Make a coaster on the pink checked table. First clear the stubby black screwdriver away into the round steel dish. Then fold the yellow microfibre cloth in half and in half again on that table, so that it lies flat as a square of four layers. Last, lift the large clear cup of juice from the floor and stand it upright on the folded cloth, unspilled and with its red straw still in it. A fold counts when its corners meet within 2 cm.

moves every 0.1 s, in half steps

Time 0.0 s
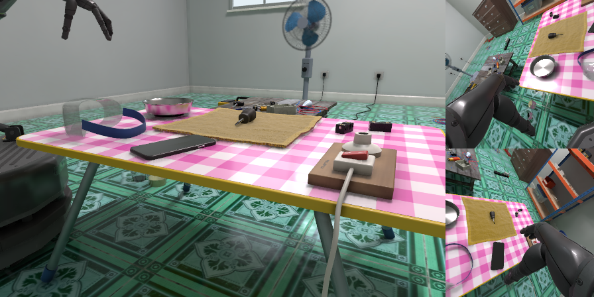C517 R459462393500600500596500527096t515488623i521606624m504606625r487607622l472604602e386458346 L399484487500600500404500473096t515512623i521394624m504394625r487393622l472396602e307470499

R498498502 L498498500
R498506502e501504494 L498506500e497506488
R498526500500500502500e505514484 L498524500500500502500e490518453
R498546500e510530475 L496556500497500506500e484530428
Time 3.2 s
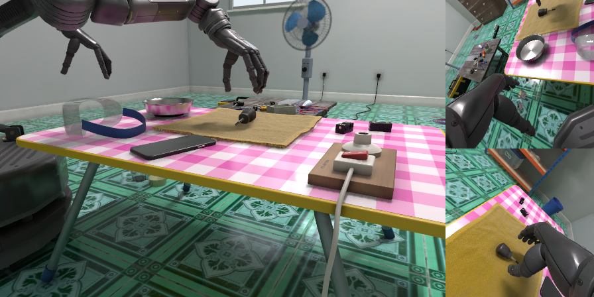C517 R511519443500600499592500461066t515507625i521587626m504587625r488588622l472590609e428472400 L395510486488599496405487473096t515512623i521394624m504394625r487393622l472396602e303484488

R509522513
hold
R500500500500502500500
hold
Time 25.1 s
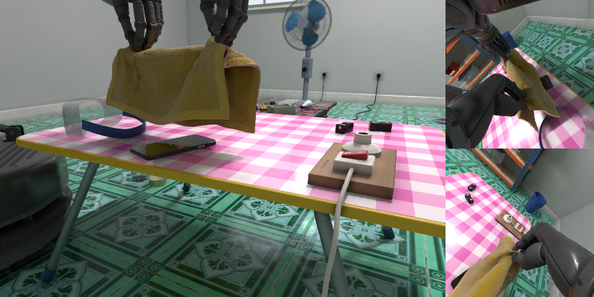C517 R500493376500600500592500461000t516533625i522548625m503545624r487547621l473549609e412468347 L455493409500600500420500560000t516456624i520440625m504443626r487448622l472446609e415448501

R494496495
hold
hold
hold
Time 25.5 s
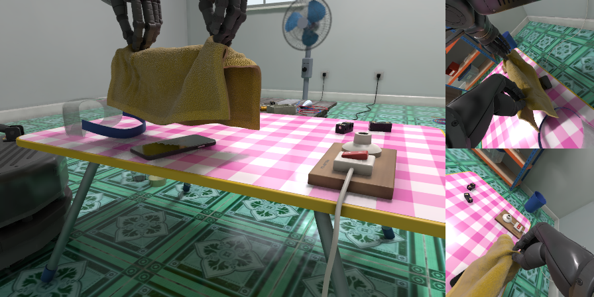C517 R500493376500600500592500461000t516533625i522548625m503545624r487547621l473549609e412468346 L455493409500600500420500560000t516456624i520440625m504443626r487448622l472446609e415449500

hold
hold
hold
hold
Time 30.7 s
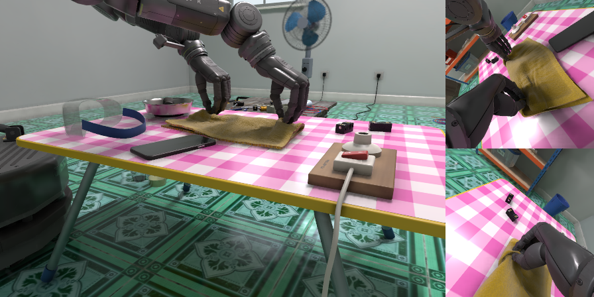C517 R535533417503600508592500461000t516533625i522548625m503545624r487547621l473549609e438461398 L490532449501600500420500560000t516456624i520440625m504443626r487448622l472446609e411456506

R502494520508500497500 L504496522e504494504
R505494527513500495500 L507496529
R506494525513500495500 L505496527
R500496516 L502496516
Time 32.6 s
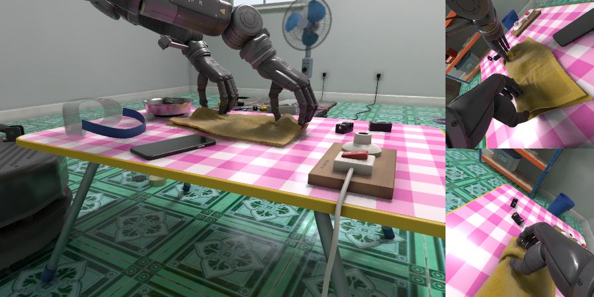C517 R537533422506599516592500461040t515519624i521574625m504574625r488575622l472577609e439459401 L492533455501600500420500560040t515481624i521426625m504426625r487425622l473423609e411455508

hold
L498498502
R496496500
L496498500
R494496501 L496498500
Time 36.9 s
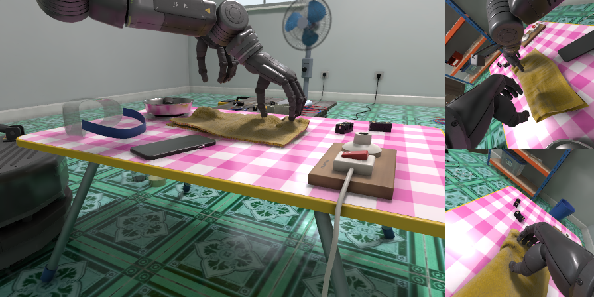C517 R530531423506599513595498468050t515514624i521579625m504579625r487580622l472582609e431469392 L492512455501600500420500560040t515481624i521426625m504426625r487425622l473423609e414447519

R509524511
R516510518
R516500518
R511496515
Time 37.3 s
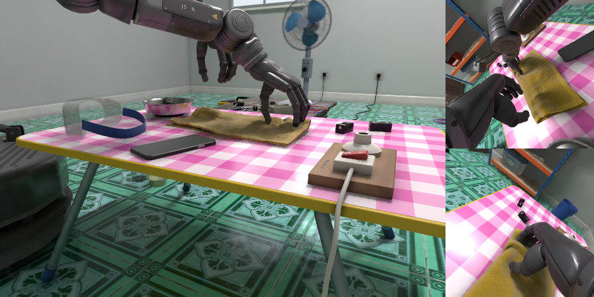C517 R533534426506599513595498469050t515514624i521579625m504579625r487580622l472582609e435465399 L492512455501600500420500560040t515481624i521426625m504426625r487425622l473423609e414447519

hold
hold
hold
R496480498498504502500t500504500i500498500m500497500r501497500l500497500 L491498491498500498500
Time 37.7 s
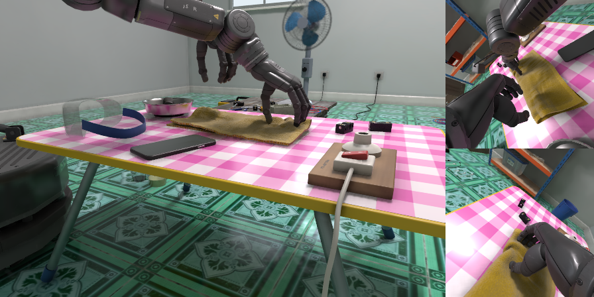C517 R534534427506599513595498468050t515514624i521579625m504579625r487580622l472582609e436463400 L492512455501600500420501560040t515481624i521426625m504426625r487425622l473423609e414447519

R496466498498506502500t500506500i500495500m500495500r501495500l500494500 L482500480496500496500
R495446487496510502500t500506500m500495500r500494500 L469502467493500491500
R489438473494514503500t500505500i500496500m500495500r500494500l501495500 L462502458491500489500
R485448450493518505500t500501500i500499500m500499500l501496500 L457504449491502489500
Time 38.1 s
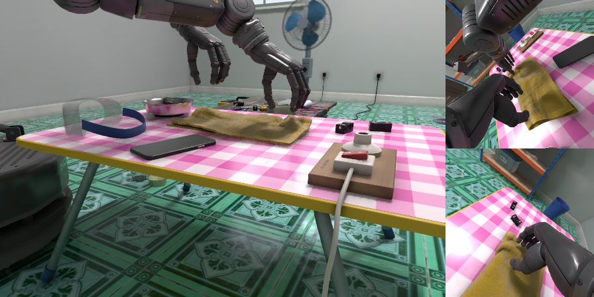C517 R532524423505599509592499461037t515521624i521574625m504573625r488573622l472575609e435465396 L486513448506600495420508560040t515481624i521426625m504426625r487425622l473423609e412450520

R481470434493518505500t500511498i500494499m500497499r500495500l500495500 L455504447491502489500
R478488421491518505500t500501500i500499500m500498500r500499500l500499500 L455506447489500487500
R476494419491518505500t500506499i500497500m500498500l500501500 L457510449489500487500
R478496421493518505500t501514497i500493499m500495499 L462522456491500487500
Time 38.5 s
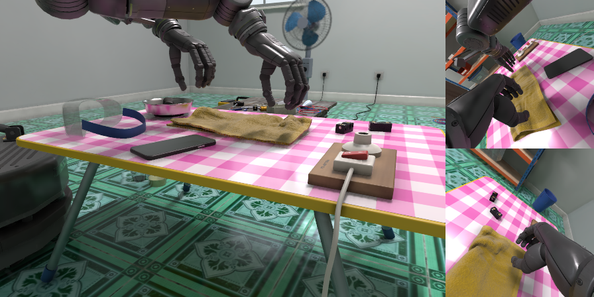C517 R528522407502600504586500449028t515527624i521570625m504571625r488571622l473573609e432468388 L478515437515598489422519560040t515481624i521426625m504426625r487425622l473423609e407458520

R479496426493516505500t500497500i500500501m500500501 L467534465491500489500
R482498442493512505500m500501501 L480536480493500491500
R486498458496508504500t499490502i500504501 L491530493495500493500
R492496479498504502500 L498516500e494508495
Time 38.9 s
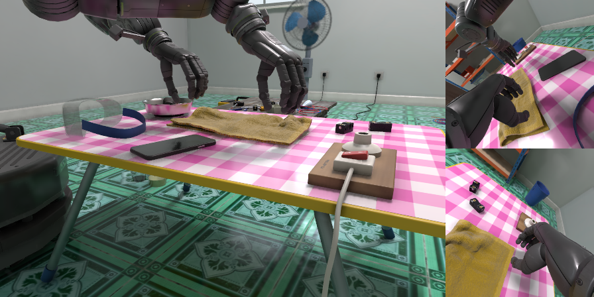C517 R525522397500600501582500443032t515524624i521571626m504570626r488571622l473573609e430470382 L475521433520597485423525559040t515481624i521426625m504426625r487425622l473423609e401466517

Le500500498
hold
hold
hold
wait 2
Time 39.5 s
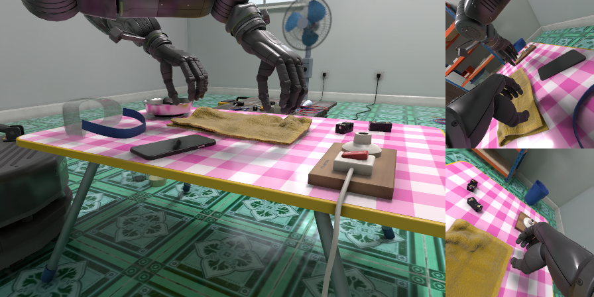C517 R525522396499600500582501443033t515523624i521571626m504570626r488571622l473573609e430470382 L475522433520597484423526559040t515481624i521426625m504426625r487425622l473423609e401466517

R502498502
hold
hold
hold
R496510500500498498500 L500510502
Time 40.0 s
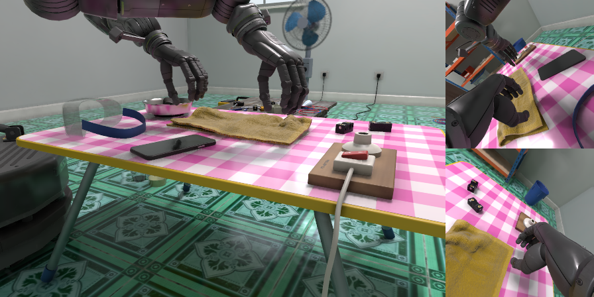C517 R526522396499600500582500443033t515523624i521571626m504570626r488571622l473573609e430469382 L475522433520597484423526559040t515481624i521426625m504426625r487425622l473423609e401466517

R496528498500496498500 L502522502
R496546498498494500500 L502536502
R498550500498494500500 L502540500
R498544500 L500536502
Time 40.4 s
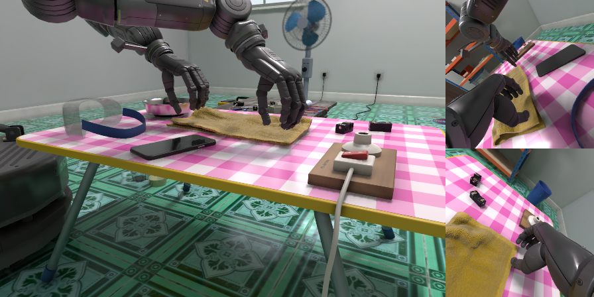C517 R525529396500600500584500445033t515523624i521571626m504570626r488571622l473573609e430470383 L476528433520597484423526559040t515481624i521426625m504426625r487425622l473423609e400468515

R496534500500498498500 L500526502
R498522502 L500516500
R498518500 L500512500
L498506500
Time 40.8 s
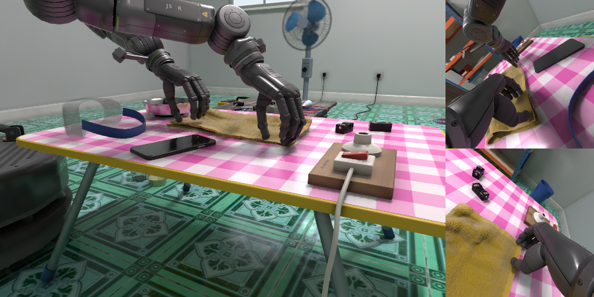C517 R525537396500600500584499446033t515523624i521571626m504570625r488571622l473573609e430470385 L476534433520597484423526559040t515481624i521426625m504426625r487425622l473423609e400469512

R498502500 L498502502
Rm500501500
hold
Rt501501500
R494502499t501506500i500494500m500495500r500494500l500495500
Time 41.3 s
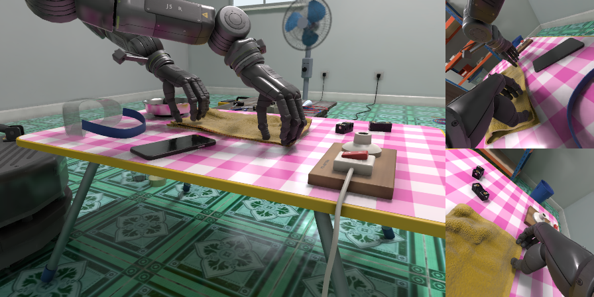C517 R526537396501600500584499446033t514522624i521570626m504570625r488571622l473573609e430470386 L476534433520597484423526559039t515480624i521426625m504426625r487425622l473423609e399469512

R494502501 Lt500501501
R492502501i500494500m500495500r500494500l500495500
R492502503t500506500i500494500m500495500r500494500l500495500
R490504503i500494500m500495500r500494500l500495500 Lt500502500
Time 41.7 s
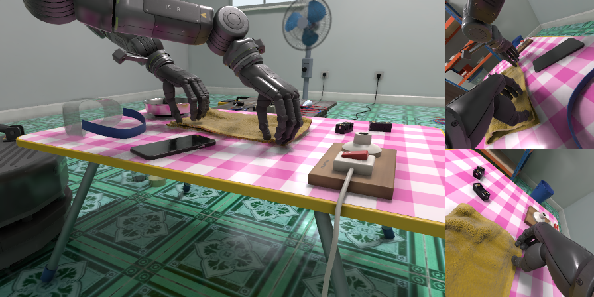C517 R525537396501600500584499446020t515528625i521563626m504563625r488562622l472566609e429471385 L476534433520597484423525559039t515480625i521426625m504426625r487425622l473423609e400469512

R490504503t500505500i500493500m500495500r500494499l500495500
R490504501t501506499i500493499m500495500r500494499l500495500
R490504501t501506499i500493499m500495500r500494500l500495500
R490502501t501506500i500494500m500495500l500495500
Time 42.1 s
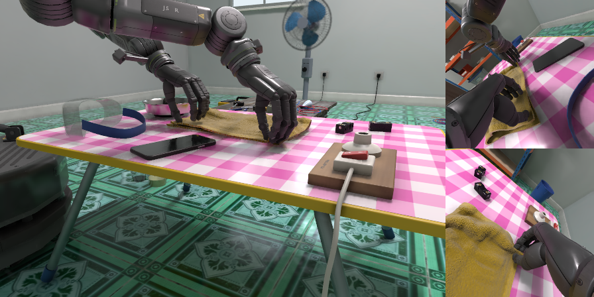C517 R524537397501600500585499447008t515533624i521555625m504556625r488554622l472559609e428472385 L476534433520597484423525559039t515480624i521426625m504426625r487425622l473423609e400469512

R490502503i500495500m500495500r500495500l500495500
Rt500505500i500494499m500495500r500494500l500495500 Lt501502500
R492504503t500507499i500493498m500495500r500495500l500495500
R492506503t500508499i500497499m500494499r500496500l501495500
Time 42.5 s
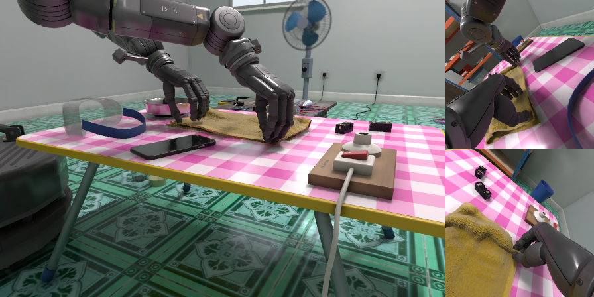C517 R523537397501600499584499446002t515535625i522552626m504552626r488548622l472553609e428472385 L476534433520597484423526559039t515480624i521426625m504426625r487425622l473423609e400469512

Rt500503499m500494499l501495500
R492506501t501515495i499491497m501495498 Lt500503500
Rt503527489i498484494m501493496
Rt504535483i497480491m501491494 Lt500503501
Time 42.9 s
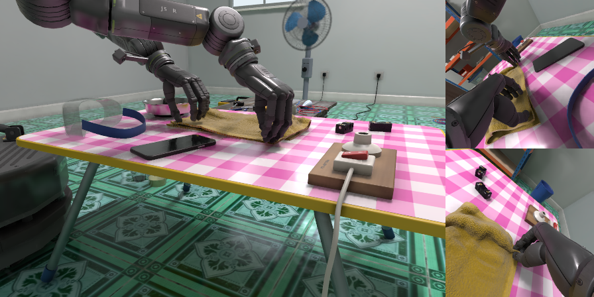C517 R523537398501600499584499447001t515536625i522552626m504551626r487547622l473549609e427473385 L476534433520597484423526559039t515480624i521426625m504426625r487425622l473423609e400469512

R494504501500500502500
R494492503498498504500t504535484
R493476507493498505500
R493458513489496507500t503534484
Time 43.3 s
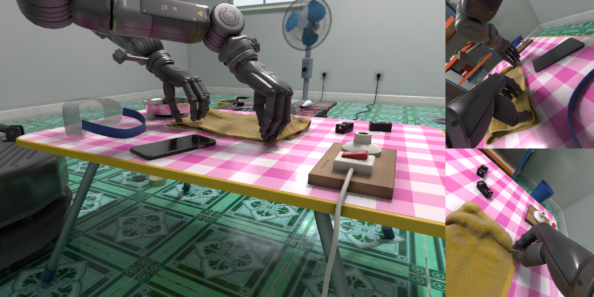C517 R522534398498600497585500447000t516537625i523552626m504551625r487547622l473549609e428473385 L476534433520597484423525559039t515480625i521426625m504426625r487425622l473423609e400469512

R496444520487496509500
R497442526487496509500
R499444532485496509500
R502448538485494509500
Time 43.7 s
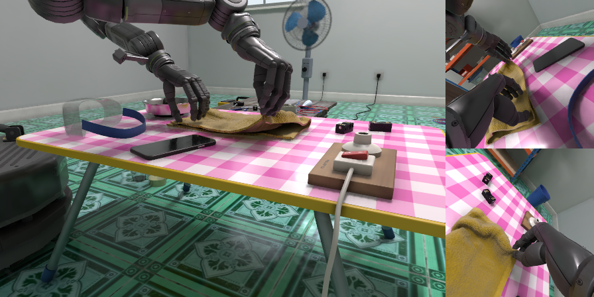C517 R522524403493599487587500450000t516537625i523552626m504551625r487547622l473549609e430470388 L476534433520597485423525559039t515480625i521426625m504426625r487425622l473423609e400469512

R504452541485494511500
R505460535487496509500
R501468528491496507500
R501482514496498504500
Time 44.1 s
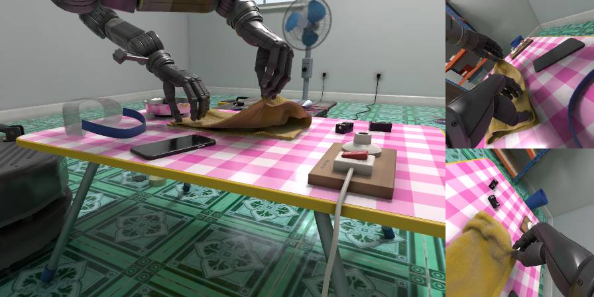C517 R522517409488597479588501453000t516537625i523552626m504551625r487547622l473549609e435465394 L476534433520597484423526559039t515480625i521426625m504426625r487425622l473423609e400469512

hold
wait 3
Lt499503499
R498494504498500500500
R499486512496498502500
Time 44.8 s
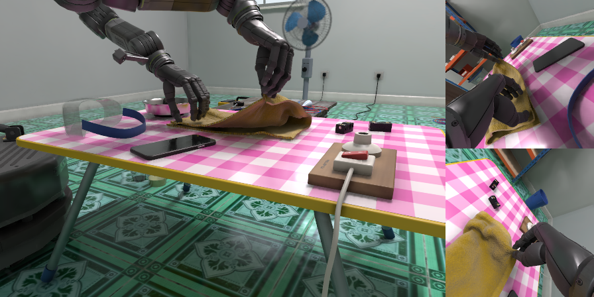C517 R523516410488597479588501453000t516537625i523552626m504551625r487547622l473549609e435465395 L476534433520597485423525559040t515481624i521426625m504426625r487425622l473423609e400469512

R502474522494494503500 Lt499503500
R503466534490492503500
R506462543487492505500 Lt500503501
R507464549485490505500
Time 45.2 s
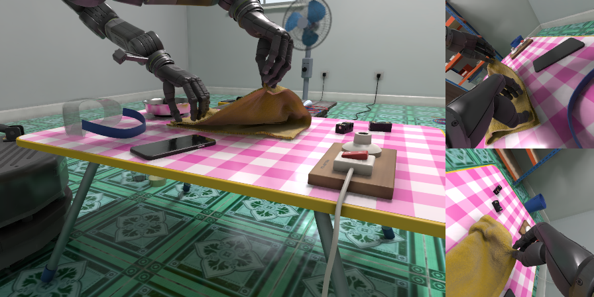C517 R523511416487595472590500457000t517537625i523552626m504551625r487547622l473549609e438461400 L476534433520597484423526559040t515481624i521426625m504426625r487425622l473423609e399469512

R509468553485490505500
R507476555487490505500 Lt500500501r500503500l500503500
R509478553487490505500 Lt500495500i500503500m500501500r500506500l500506500
R507484547489492505500 Lt501491499i500505500m500503500
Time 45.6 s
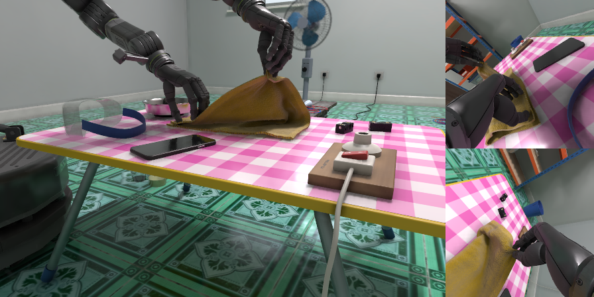C517 R526506426485592463593500463000t517538625i523552626m504551625r487547622l473549609e441452412 L476534434520597485423525559038t515480625i521427625m504426625r487428622l473426609e399469512

R505488535492494503500 Lt500493499i500504500r500504500l500504500
R498492516 Lt500497500m500503500r500503500l500503500
Li500501500r500504500l500504500
R496496498 Lt500501500m500502500
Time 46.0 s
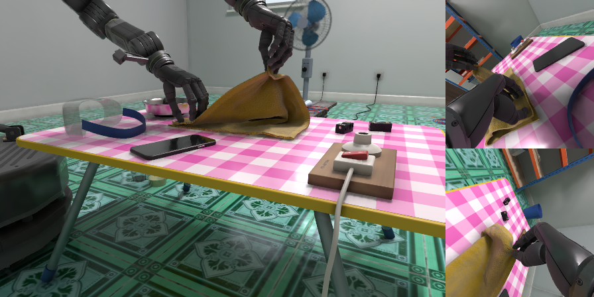C517 R527505430485590459594500465000t517538625i523553626m504551625r487547622l473549609e442445420 L476534434520597484423526559028t515474624i521431625m504430625r487433622l473431609e399469512

R496496500 Li500501500r500503500l500503500
hold
Lt500501500
hold
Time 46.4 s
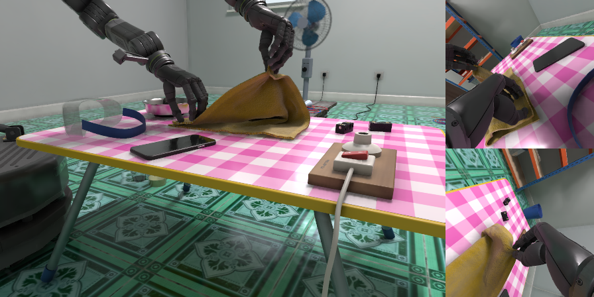C517 R527505430485590459594500465000t517538625i523553626m504551625r487547622l473549609e443444420 L476534434520597484423526559028t515474624i521431625m504431625r487436622l472434609e399469512

R495500491502500498500
R494508479508502497500 Lt500502500
R494520463517504494500e495556431
R495528451523504490500e488562416
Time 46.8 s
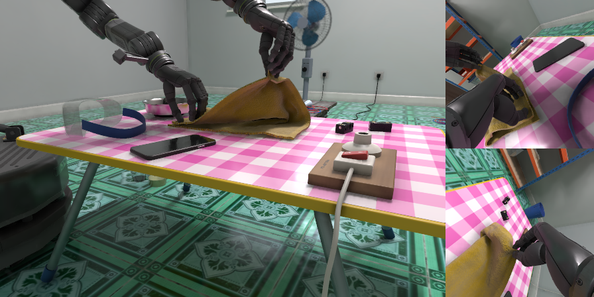C517 R527508426487593466593500464000t517538625i523553626m504551625r487547622l473549609e442451413 L476534433520597484423526559029t515475623i521432625m504431625r487436622l472434609e399469512

R496534443527506489500 Lt500501501
R496538443529506487500
R497544447527506489500 L498498500
R499550454523506490500 Lt500506500i500494500m500495500r500490500l500489500
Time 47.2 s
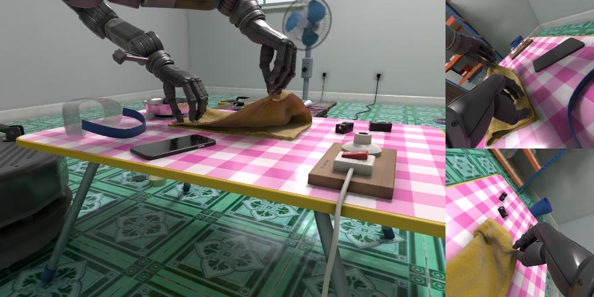C517 R527517416494599485592500460000t517538625i523553626m504550625r487547622l473549609e437463397 L476534433520597484423526559029t515475624i521431625m504431625r487436622l472434609e399469512

R500550460519506492500 Lt500508500
R502552462517504492500 Lt500508500r500492500
R501552468513504493500 Lt500506500
R500546476511502495500
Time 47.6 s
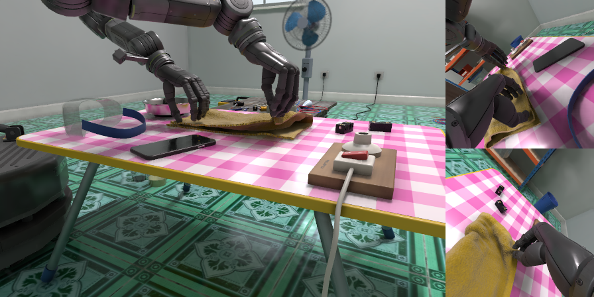C517 R527528409498600496590500457000t517538625i523553626m504550625r487547622l473549609e433467391 L476534433520597484423526559040t515481624i521426625m504426625r487426622l472423609e399469512

R500536484509502495500
R499526488506502497500
R499518492 Lt500503501
R498506498502500498500
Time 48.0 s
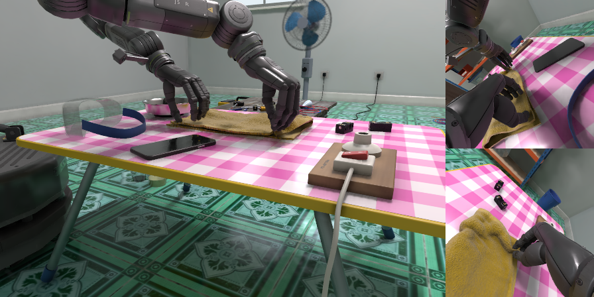C517 R528534407500600499590500456000t517538625i523553626m504550625r487547622l473549609e432468390 L476534433520597484423526559040t515481624i521426625m504426625r487426622l472423609e399469512

R498498500
hold
hold
hold
R500498496500506500500t502531485i496481492m501493496r500501500l499501500
